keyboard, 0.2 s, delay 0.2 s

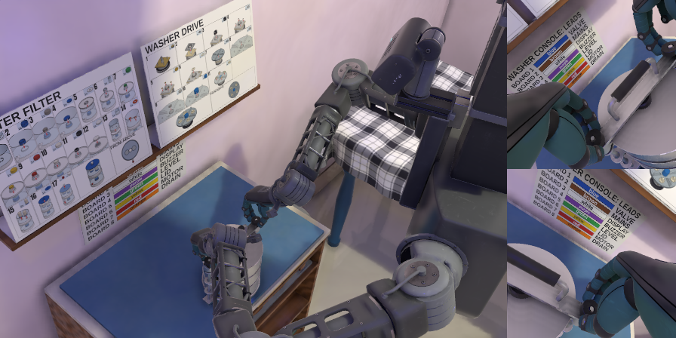R 86 1194 1065, 0 100 0, -71 0 70, 18, tips 15 30 124, 23 62 125, 6 64 126, -10 43 56. L -34 1194 920, 0 100 0, 51 0 -86, 19, tips 15 -30 124, 24 -65 125, 6 -63 125, -10 -43 56. Base. Camera 1390, 5 68 73, 100 -7 0

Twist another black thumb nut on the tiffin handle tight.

R> f1 e10 x15 thumb 0 1 -1 L> f1 e11 x15 thumb 0 8 4 index 1 -4 2 middle 0 -3 1
